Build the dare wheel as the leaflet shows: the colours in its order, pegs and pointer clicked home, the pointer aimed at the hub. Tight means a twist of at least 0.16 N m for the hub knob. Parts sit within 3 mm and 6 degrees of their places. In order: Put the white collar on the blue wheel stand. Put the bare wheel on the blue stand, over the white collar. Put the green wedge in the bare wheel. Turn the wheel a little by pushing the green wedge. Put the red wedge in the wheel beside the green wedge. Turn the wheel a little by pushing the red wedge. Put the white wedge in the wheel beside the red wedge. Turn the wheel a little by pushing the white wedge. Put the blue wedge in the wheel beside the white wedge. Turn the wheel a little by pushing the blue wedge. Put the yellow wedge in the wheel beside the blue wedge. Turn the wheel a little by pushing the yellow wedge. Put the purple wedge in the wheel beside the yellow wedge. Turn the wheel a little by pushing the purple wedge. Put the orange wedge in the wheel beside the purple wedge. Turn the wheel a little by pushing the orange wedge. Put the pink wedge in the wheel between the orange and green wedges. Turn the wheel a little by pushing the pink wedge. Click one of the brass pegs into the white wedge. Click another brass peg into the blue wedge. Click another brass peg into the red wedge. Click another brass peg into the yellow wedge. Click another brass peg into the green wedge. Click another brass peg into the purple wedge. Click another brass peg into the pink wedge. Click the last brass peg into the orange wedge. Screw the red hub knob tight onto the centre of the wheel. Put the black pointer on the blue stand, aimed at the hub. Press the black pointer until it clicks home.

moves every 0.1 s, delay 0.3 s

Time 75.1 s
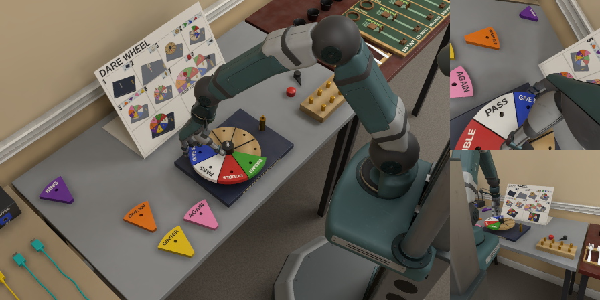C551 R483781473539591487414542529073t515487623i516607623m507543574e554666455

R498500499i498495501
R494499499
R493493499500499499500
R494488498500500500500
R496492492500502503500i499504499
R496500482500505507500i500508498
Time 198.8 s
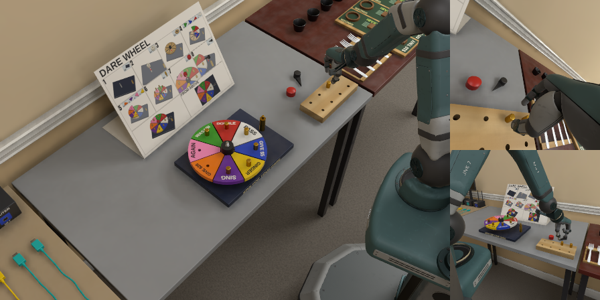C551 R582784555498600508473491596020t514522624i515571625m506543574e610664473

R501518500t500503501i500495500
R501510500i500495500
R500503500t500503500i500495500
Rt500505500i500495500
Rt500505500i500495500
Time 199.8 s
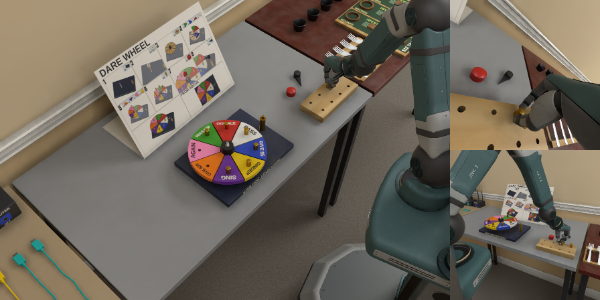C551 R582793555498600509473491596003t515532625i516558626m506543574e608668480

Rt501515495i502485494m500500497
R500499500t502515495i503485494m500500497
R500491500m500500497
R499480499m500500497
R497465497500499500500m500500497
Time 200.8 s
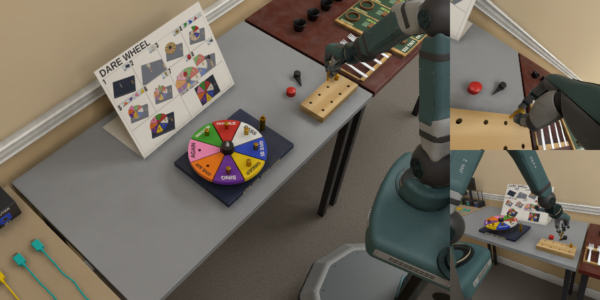C551 R578774552497600509469491595002t515533624i517557625m507544567e610660465

R450499465499487500500
R450501464500487501500m500501499
R449501463500486501500
R449500463500486500500
R448500464499486500500
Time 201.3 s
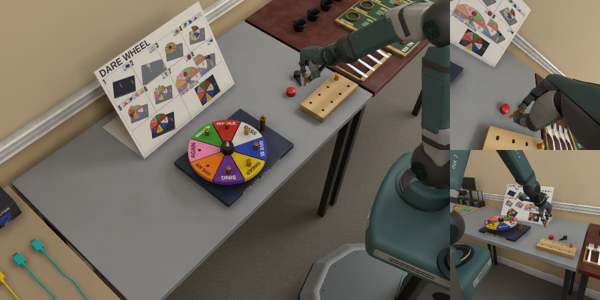C551 R555770535496600508448491585002t515533624i517557625m507544564e607657456

R448501463499486500500
R448501463500486501500
R449500462500487501500
R449500462500487501500
R449501463500487501500t503515496i501485495
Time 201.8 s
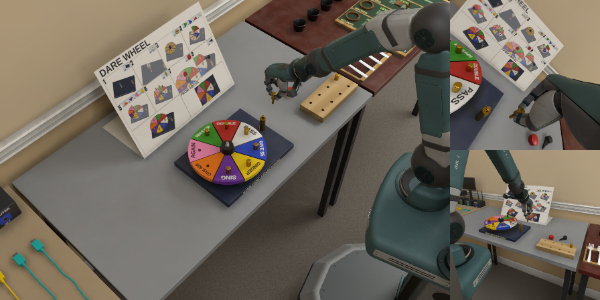C551 R528770517494600506428492569002t515533624i517557625m507545563e600658453

R449501463499488500500
R449501462499488500500
R449500462500488501500
R449501462500489501500
R452503464499490501500
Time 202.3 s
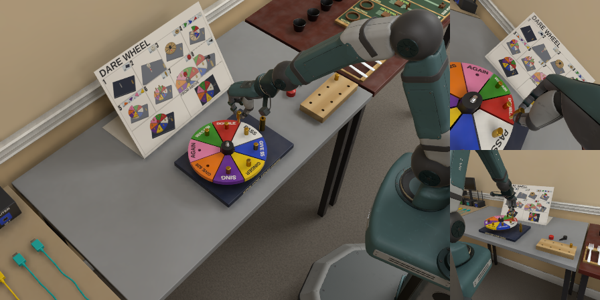C551 R502770498493600504414492550002t517534625i516557626m507545563e589661451

R458507468499492501500
R473513479500495501500
R489518491
R497513497
hold
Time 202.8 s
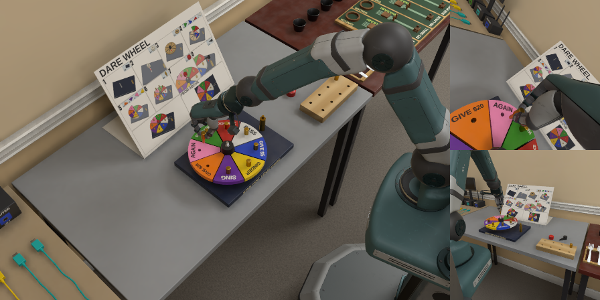C551 R480773482492600503407492536002t517534625i516557626m507545563e576667449

R500500499500500500500
hold
Rt501515495i503485494
R499502500
R499503501
R500504501
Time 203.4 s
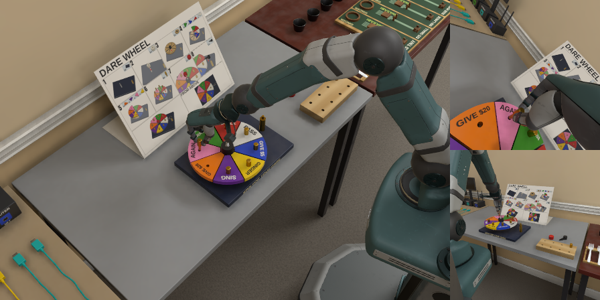C551 R479776481492600503407491535002t517534625i516557626m507545563e574668450

R500504501
R500504500
R500504500
hold
hold
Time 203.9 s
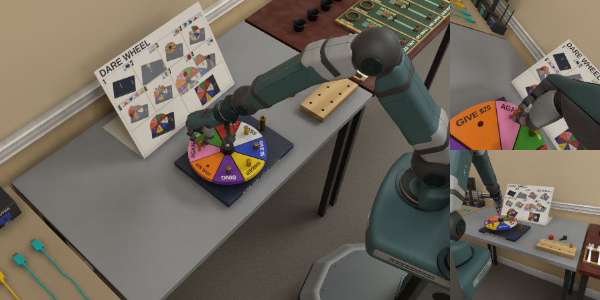C551 R479778481492600503407491535002t517534625i517557626m507545563e573669450

hold
R500504500t501523491i503477490
R499507500t502531486i505470484
R499508500i505469483
R500510500t503531486i505468483
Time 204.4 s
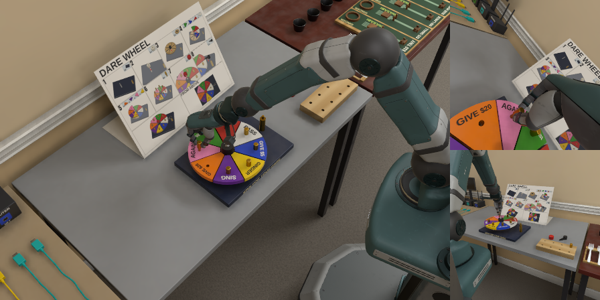C551 R479779481492600503407491535002t517534625i517557626m507545563e573670450

R500511500
R500510500
R501512500
R500516500
R500516500
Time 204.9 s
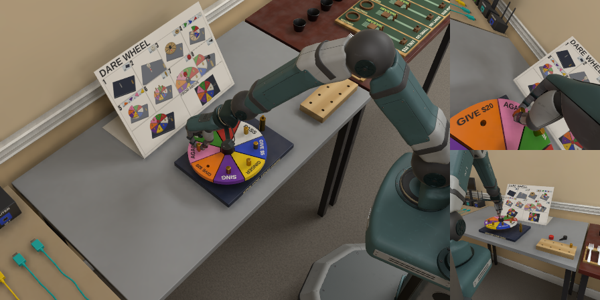C551 R479782481491600503407491535001t515535624i516557626m507545563e571671451

hold
R501506500
R501502500
R501499500
R501498500
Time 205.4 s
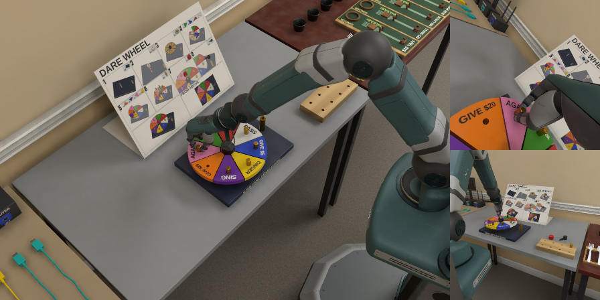C551 R478784481491600503407491535001t515535624i516557626m507545563e570672451

hold
R500500500
hold
hold
R500500500t502517494i503483493
R500499500t500501500i500499500
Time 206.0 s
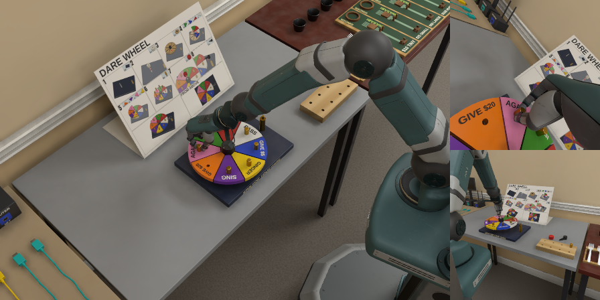C551 R479783481492600503407491535001t515535624i516557626m507545563e570672451

R500497500t500498500i500502500
R500494500t500496500i499504500
R500490500t500491499i499510499m500500502
R501487501t500487500i499514499m500499505
R506486505500501500500t500492500i499510500m500499504
R515489511500503500500t500497500i500504500m500499507
R528492521500506500500t500501500m500500506
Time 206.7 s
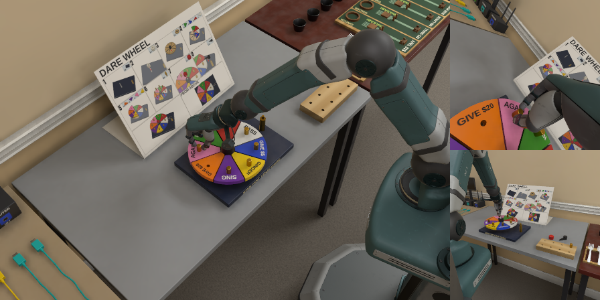C551 R479780481492600503407491535012t515528624i516564626m507544564e572670450

R541496530500509500500i500499500m500500505
R547498535500510500500m500500503
R550499538500511500500
R551500539500512499500
R551501540500513499500
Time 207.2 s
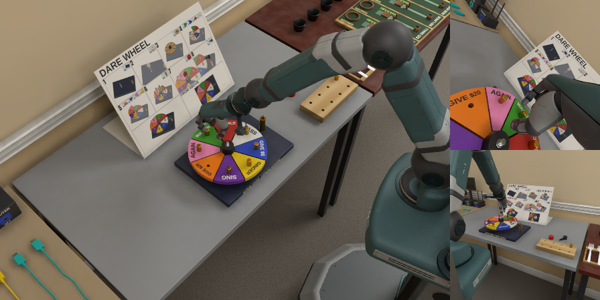C551 R493775492492600504411491545020t515522624i515571626m507543573e583664452

R551501540500513500500
R551500540500513500500
R552499540500514499500
R553500540500514499500
R553501540501514499500
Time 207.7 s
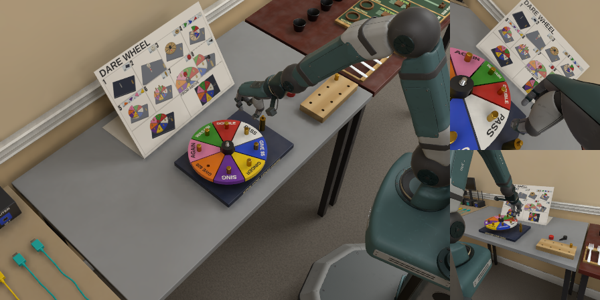C551 R520775511493600505424491564019t515523624i515571626m507543574e594660455

R552500541501514500500
R552500541500515499500
R553500540500515499500
R554501540500514499500
R554500540501514499500
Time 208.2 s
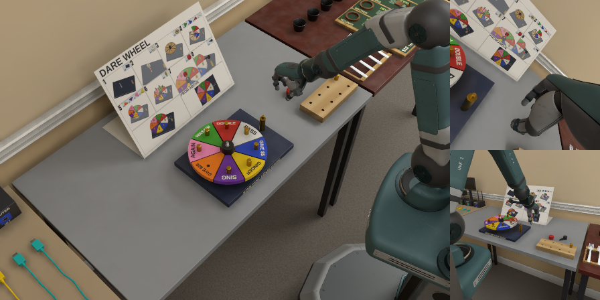C551 R546775532494600507443491582019t515523624i515571626m507543574e603659460

R553500540501514500500
R553502539500514500500
R551508537500512499500
R546515533501510499500
R532520523501507500500
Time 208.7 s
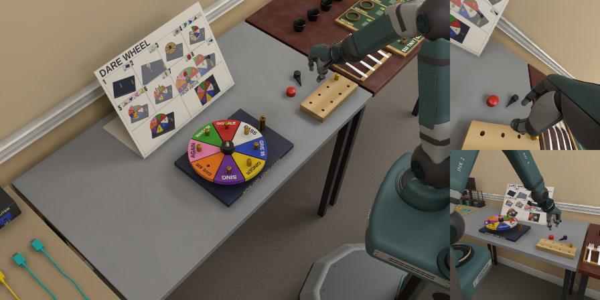C551 R574775552496600508467491594019t515523624i515571626m507543574e609661467

R517520513500504500500
R508513505
hold
hold
hold
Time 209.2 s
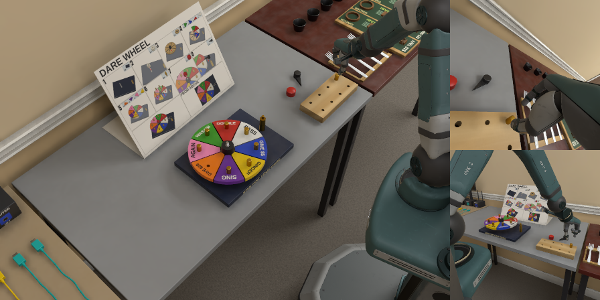C551 R590784564498600508480492598019t515523624i515571626m507543574e612666478

R500509501t500505500i500494500
R500518501
R500522500t500505500i500494500
R500518500t500505500i500494500
R500510500t500504500i500494500
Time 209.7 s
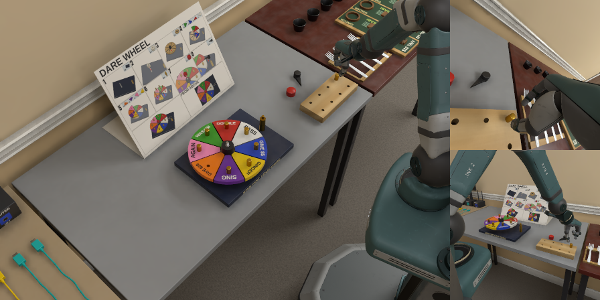C551 R590787564498600508480491598016t515525624i515568626m507543574e611668480

R500504500t500504500i501494500
Rt500504500i501493500
Rt500505500i501494500
Rt500501499i500497499
Rt500506498i501493497m500500499
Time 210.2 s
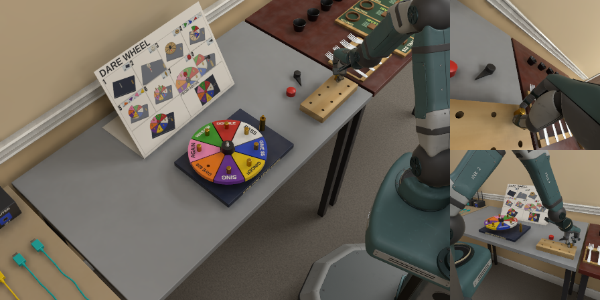C551 R590793564498600508480491598005t515531624i516559626m507543574e611670484

R500498500t501512496i502488495m500500497
R500489499t501515495i502486494
R498478497500499500500m500500497
R489466490500497500500t501515495m500500497
R479459481500495500500m500500497
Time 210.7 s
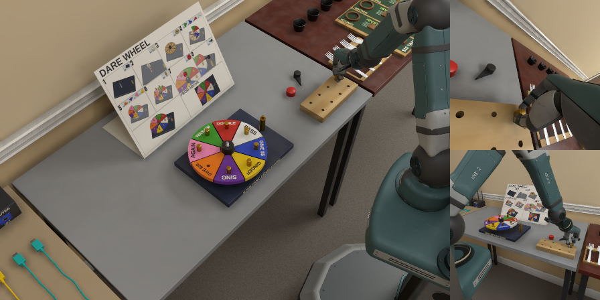C551 R590792564498600508480492598002t515532624i516556625m507543572e611669482

R468467469500492500500t502514496m500500497
R459480461500489500500
R454489459500487500500i502486495m500500497
R452492457499486500500
R451494456499486500500m500500497
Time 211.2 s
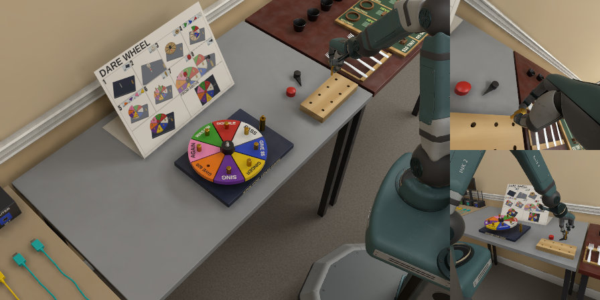C551 R580775554497600509471491595002t515533624i516556625m507543568e610660465

R451494456499486501500
R450494455500485501500
R450494455500484500500m500501498
R450495454499484500500
R450494454499485501500
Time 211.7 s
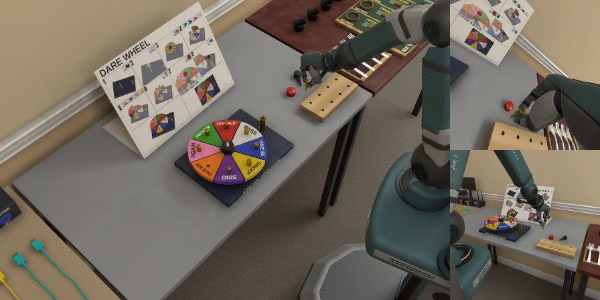C551 R555771531496600508447491584002t515533624i516556625m507544564e607656453

R450494454499485501500
R450494454499485500500
R450494454499485500500
R450494453500485501500
R450495453500485501500
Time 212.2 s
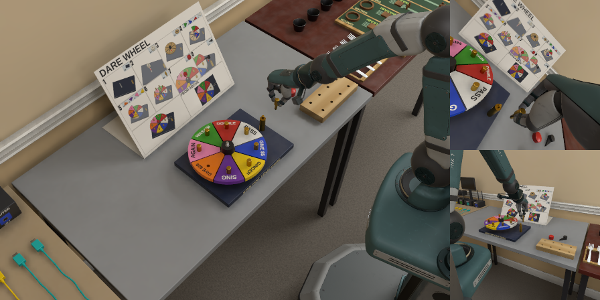C551 R530768508494600506425491566002t515533624i516556625m507545563e603655447

R450494454500486501500
R451495453499487501500
R452498454499487500500
R457512458499489500500
R463526465500491501500
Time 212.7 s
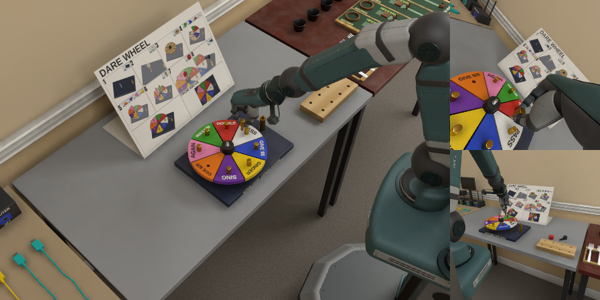C551 R504764485492600504410491543002t515533624i516556625m507545563e595657444

R475529476500494501500
R488524487
R495514494
R498505497
hold
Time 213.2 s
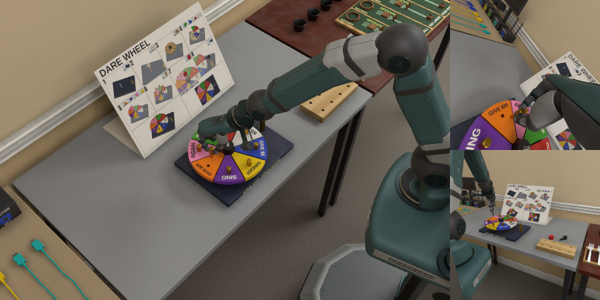C551 R487774468492600503404492528002t515533624i516556625m507545563e580664444

R500500499500500500500
R500500500
R500501500
R499503500
R499504500
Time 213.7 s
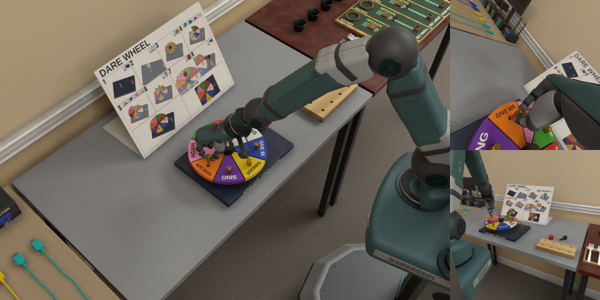C551 R486776467492600502404491528002t515533624i516556625m507545563e579664444

R500504500
R500504500
R500504500
R500503500
hold
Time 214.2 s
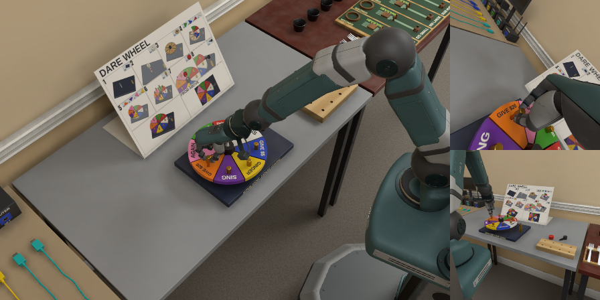C551 R486778467492600502404491528002t515533624i516556625m507545563e578665444

hold
R500503500t503518494i503483494
R500506500t504527489i505474488m500500501
R499508500t504531486i506471485
R500509499t504532486i506470484
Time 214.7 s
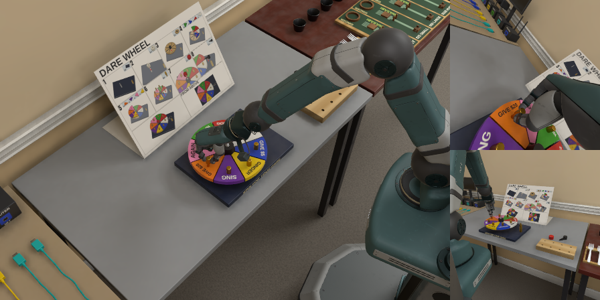C551 R486779467492600502404491528002t515533624i516556625m507545563e577666445

R500510499m500501499
R500510500t505531486
R501512500
R501515500
R501515500t504530486i506469483
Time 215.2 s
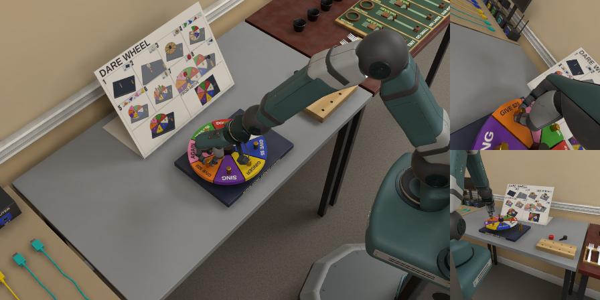C551 R485782467491600502404491528001t515534624i516556626m507545563e575667445

hold
R501505500
R501501500
R501499500
R501497500
